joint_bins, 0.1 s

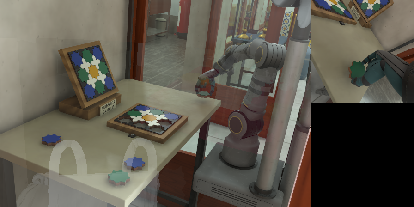R joints 31 -14 -26 122 33 65 -88, 293 -200 45, 0 0 -100, 95 32 0, 30, tips 13 9 104, 13 66 105, 5 37 58. Torso joints 338. Base. Camera -100 1164 533, 39 -84 -37, -89 -45 8

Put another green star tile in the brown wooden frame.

121 126 135 129 129 129 128 48 128 128 128 128 128 128 128 128 127 128 128 128 128
